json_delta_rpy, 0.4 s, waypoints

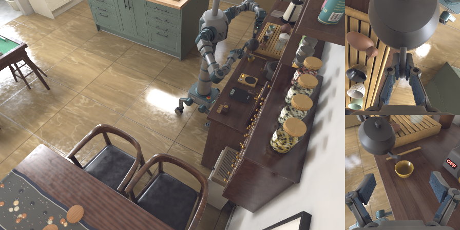R 338 80 1044, 27 87 -41, 95 -31 -2, 96. L 289 338 1060, 0 2 -100, -92 -39 0, 8. Base. Camera 713 -1602 2268, -35 48 -81, 82 58 -1

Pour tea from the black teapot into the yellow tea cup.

{"right": {"position": {"x": -0.6, "y": 0.0, "z": 0.3}, "rotation": {"roll": -0.5, "pitch": -0.2, "yaw": 0.0}}, "left": {"position": {"x": 4.2, "y": -11.4, "z": 16.9}, "rotation": {"roll": 6.4, "pitch": 2.4, "yaw": 0.1}, "grip": 0.00}}
